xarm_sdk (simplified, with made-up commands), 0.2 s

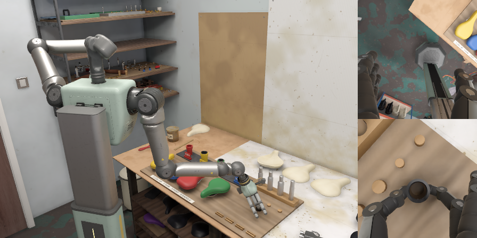R 233 -725 47, 7 -47 -88, -98 -21 3, 25, tips 0 -21 144, 23 91 139, 0 21 146, -23 89 140. L 451 262 537, 0 0 -100, 0 -100 0, 126, tips 0 76 145, 23 -74 147, 0 -74 147, -23 -74 147. Base. Camera -1139 -769 1059, 88 29 -36, 29 -95 -5
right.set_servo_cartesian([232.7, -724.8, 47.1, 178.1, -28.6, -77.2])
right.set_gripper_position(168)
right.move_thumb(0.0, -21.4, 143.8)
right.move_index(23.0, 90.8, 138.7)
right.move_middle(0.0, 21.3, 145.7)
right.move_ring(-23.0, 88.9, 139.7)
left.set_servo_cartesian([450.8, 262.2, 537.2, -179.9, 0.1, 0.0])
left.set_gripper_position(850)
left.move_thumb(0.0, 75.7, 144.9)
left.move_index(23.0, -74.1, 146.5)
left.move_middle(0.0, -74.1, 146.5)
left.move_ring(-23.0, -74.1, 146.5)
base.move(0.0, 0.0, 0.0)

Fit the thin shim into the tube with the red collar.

right.set_servo_cartesian([232.8, -724.4, 53.3, 178.1, -28.6, -77.2])
right.set_gripper_position(70)
right.move_thumb(0.0, 5.0, 132.1)
right.move_index(23.0, 87.8, 140.7)
right.move_middle(0.0, -17.9, 124.7)
right.move_ring(-23.0, 84.3, 142.2)
base.move(-0.2, 0.1, 0.0)
